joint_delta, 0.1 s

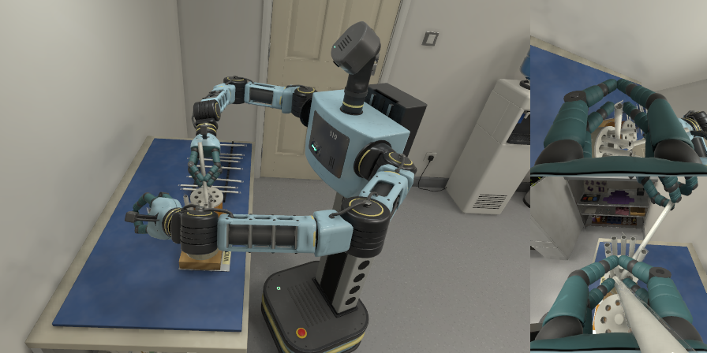R joints 87 48 -80 109 105 -41 73, 508 7 251, 26 81 -53, 95 -31 1, 0, tips 18 -6 131, 19 7 131, -19 13 132, -19 -13 132. L joints 101 41 -102 63 -21 48 -103, 673 124 283, 38 -84 -38, -37 -52 77, 0, tips 19 4 131, 19 -9 131, -19 -13 131, -19 13 131. Torso joints 682. Base. Camera 668 727 795, -35 -73 -58, -92 39 7

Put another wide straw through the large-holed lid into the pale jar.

R507509511502513486496501t500502499i500497499m500495498r500505498 Lt500498499i500503499m500504498r500497498 B500500500
